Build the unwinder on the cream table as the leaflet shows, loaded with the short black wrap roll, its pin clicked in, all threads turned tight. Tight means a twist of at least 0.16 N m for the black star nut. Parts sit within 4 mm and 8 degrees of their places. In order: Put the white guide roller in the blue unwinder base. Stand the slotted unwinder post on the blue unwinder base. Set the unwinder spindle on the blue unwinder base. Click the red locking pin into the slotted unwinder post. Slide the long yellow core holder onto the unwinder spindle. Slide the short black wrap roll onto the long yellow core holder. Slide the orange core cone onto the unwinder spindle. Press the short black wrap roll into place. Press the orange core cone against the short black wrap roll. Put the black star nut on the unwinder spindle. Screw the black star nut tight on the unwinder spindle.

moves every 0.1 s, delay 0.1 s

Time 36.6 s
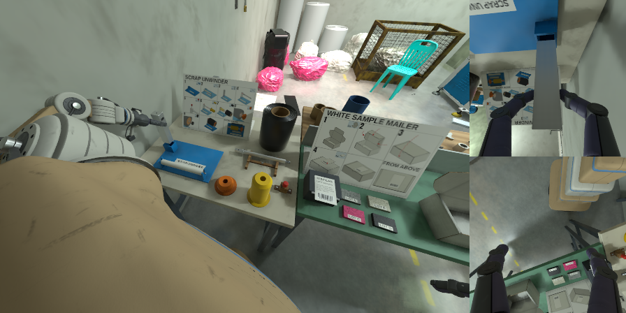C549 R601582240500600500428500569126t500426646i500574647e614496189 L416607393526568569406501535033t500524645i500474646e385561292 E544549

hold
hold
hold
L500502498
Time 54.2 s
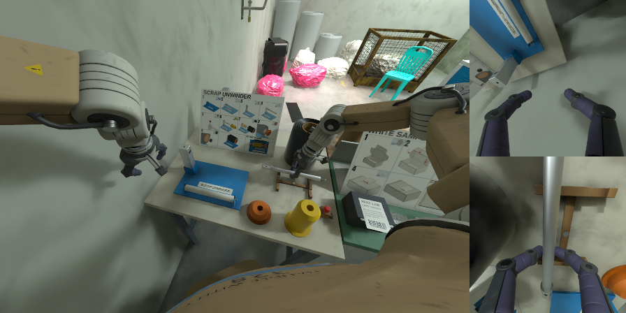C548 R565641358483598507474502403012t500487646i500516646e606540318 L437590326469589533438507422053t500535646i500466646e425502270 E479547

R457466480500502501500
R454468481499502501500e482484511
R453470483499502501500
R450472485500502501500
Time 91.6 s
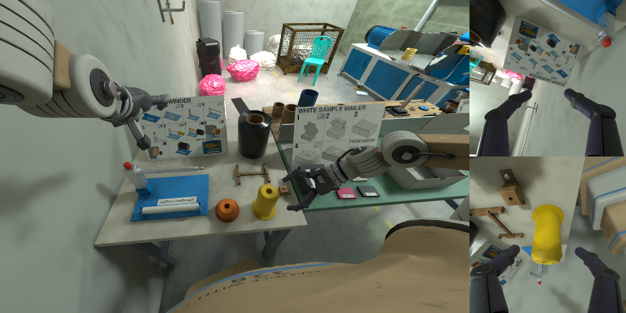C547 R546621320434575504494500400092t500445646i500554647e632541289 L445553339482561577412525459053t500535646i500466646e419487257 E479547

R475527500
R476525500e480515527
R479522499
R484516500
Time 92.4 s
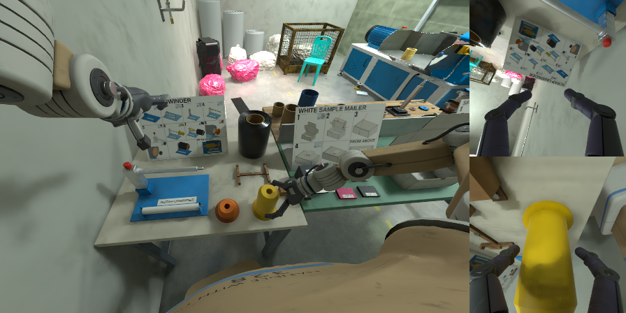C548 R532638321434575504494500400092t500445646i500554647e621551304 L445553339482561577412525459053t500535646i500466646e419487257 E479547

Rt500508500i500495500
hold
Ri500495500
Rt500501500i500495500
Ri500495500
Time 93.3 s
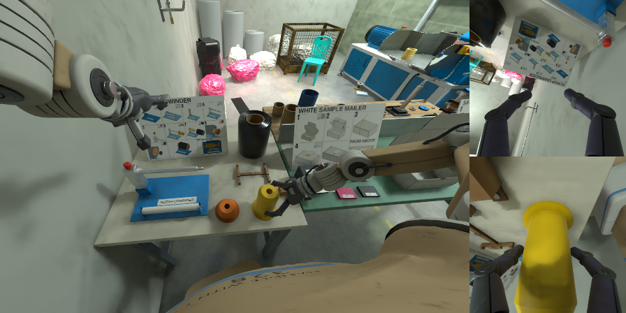C548 R532638321434575504494500400075t500453646i500544647e621551304 L445553339482561577412525459053t500535646i500466646e419487257 E479547

Rt500503500i500495500
Rt500505500i500501500
Ri500493500
Rt500515498i500476496
Rt500525495i500461489
R499496498t500529494i500457486
R499485499500502501500t500530493i500457485
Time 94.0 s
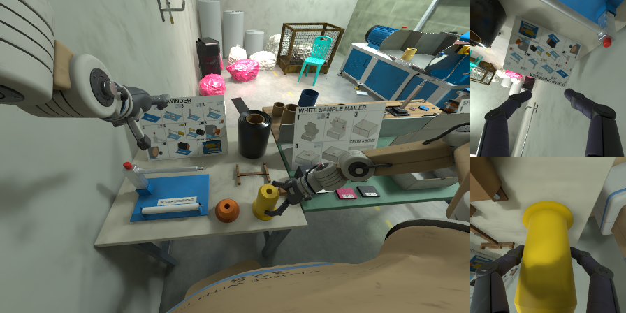C548 R532638321434575504494500400066t500457646i500540647e621551304 L445553339482561577412525459053t500535646i500466646e419487257 E479547

R497474500499504503500
R494474501496508504500t500530493
R492479501493512506500
R491483502491515507500
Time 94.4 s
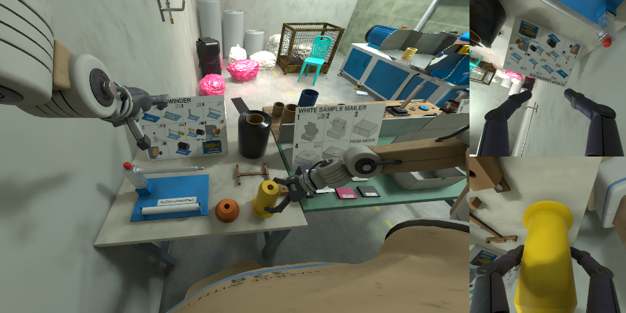C548 R531631321433574506488497401065t500458646i500540646e623548302 L445553339482561577412525459053t500535646i500466646e419487257 E479547

R491486502490515507500
R491487502490515508500
R492488503491514508500
R493490503490514507500
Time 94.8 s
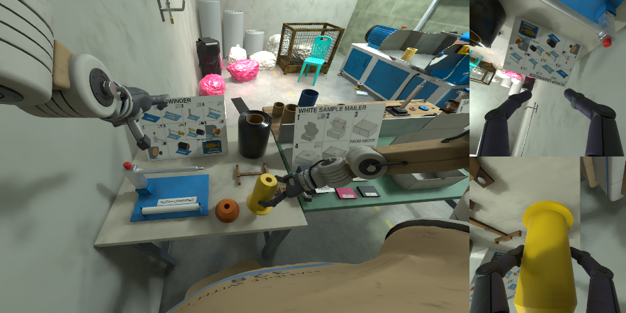C548 R527625323427568511468481407065t500458646i500540646e624548300 L445553339482561577412525459053t500535646i500466646e419487257 E479547

R493490502490514508500
R494491502490514508500
R495492503490513508500
R495492503489513509500
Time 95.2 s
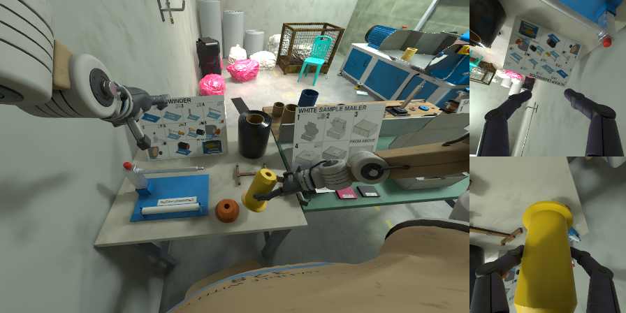C548 R524622324423561517453464419065t500458646i500539646e625549300 L445553339482561577412525459053t500535646i500466646e419487257 E479547

R495493503489513509500
R494494503489513509500
R494494504489513508500
R495495504489512509500
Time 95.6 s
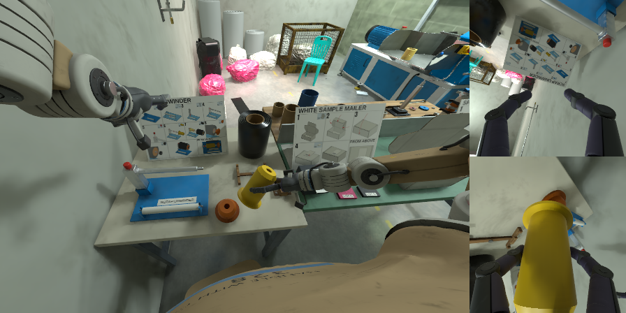C548 R522620327419555522445445437065t500458646i500539646e624550299 L445553339482561577412525459053t500535646i500466646e419487257 E479547

R495496504489512509500
R495497504489512509500
R494496505489512509500
R493497505488512509500
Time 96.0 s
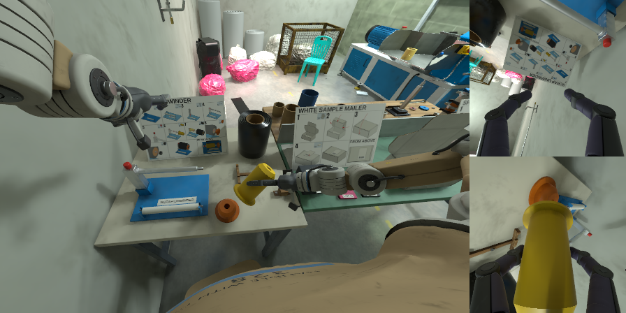C548 R520619329417549528444429458065t500458646i500539646e624553300 L445553339482561577412525459053t500535646i500466646e419487257 E479547

R492497505488512510500
R492498505489511510500
R491499506489511509500
R490499507488511509500e489510508
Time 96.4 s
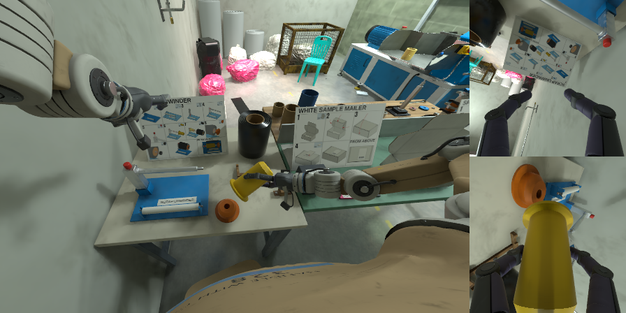C548 R517618332416542534450416481065t500457646i500539646e621557301 L445553339482561577412525459053t500535646i500466646e419487257 E479547

R488499506488511510500e488510509
R486498507489510510500e487512508
R485499507488510510500
R483499508488510510500 L499499498
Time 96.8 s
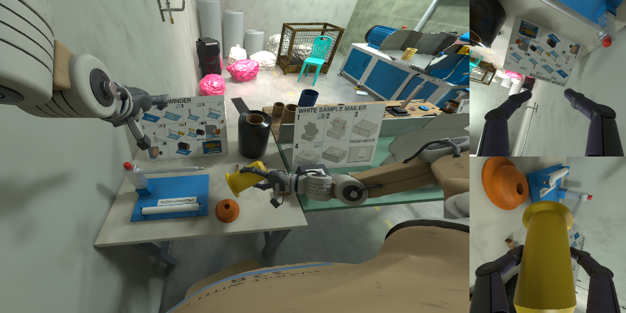C548 R512619336416537541461408504065t500457646i500539646e617562304 L445553339482561577412525459053t500535646i500466646e419487257 E479547

R481498509488510511500
R478498510489510511500
R476498510489510511500
R473497510489510511500
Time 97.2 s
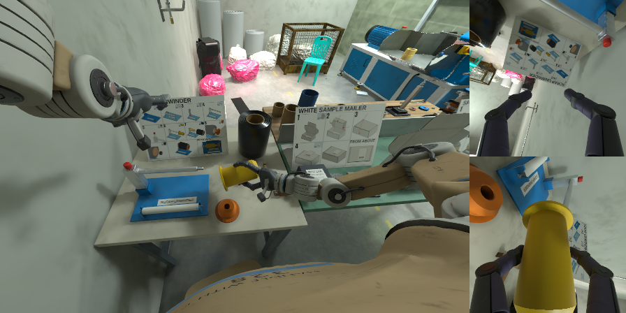C548 R504619340417532546478406525065t500457646i500539646e610568307 L445553339482561577412525459053t500535646i500466646e419487257 E479547

R472497510489509510500
R476497508491506508500
R483497505494504506500
R491497502497503503500
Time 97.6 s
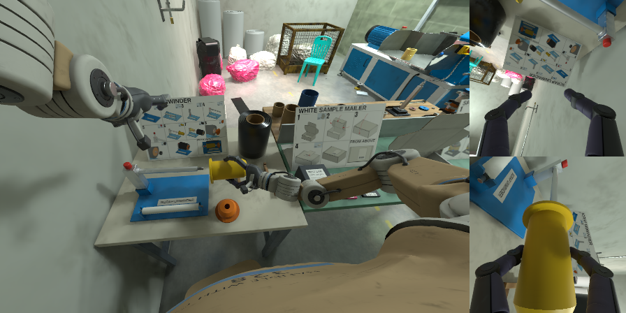C548 R493619345419528552495409541065t500457646i500539646e601576309 L446553339482561577412525459053t500535646i500466646e419487257 E479547

R496497500
hold
R499497498500500500500
hold
hold
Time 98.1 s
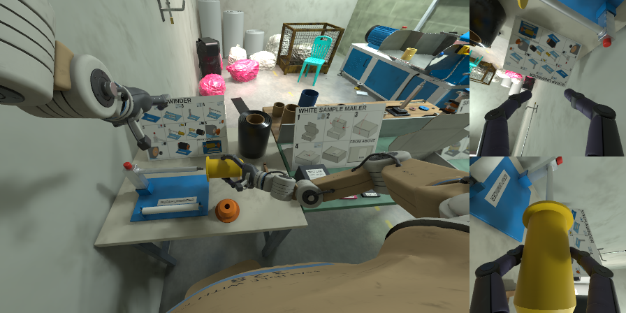C548 R491619346420527553499410544065t500457646i500539646e598577309 L446553339482561577412525459053t500535646i500466646e420487257 E479547

R500498499
hold
R498498499
R490496498
R481494498
R477494497e481503508
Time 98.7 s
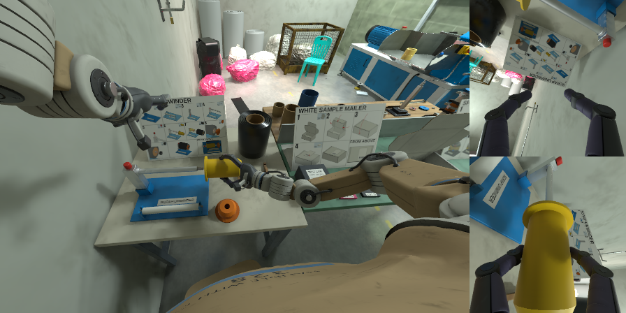C548 R488619346420527553499410544065t500457646i500539646e597578310 L446553339482561577412525459053t500535646i500466646e419487257 E479547

R478496497
R481497497
R481497497
R476497496
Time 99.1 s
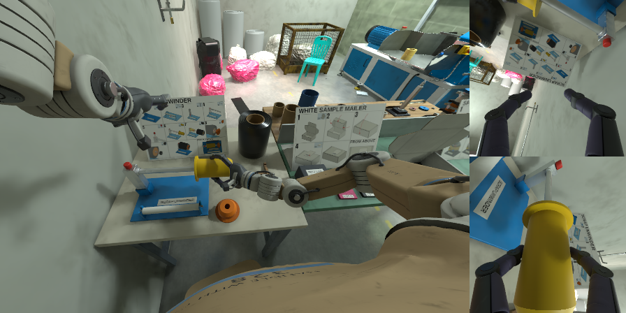C548 R480618346420527553499410544065t500457646i500539646e590580312 L446553339482561577412525459053t500535646i500466646e420487257 E479547

R469496495500499500500
R465496495
R465496495e467504504
R465497495
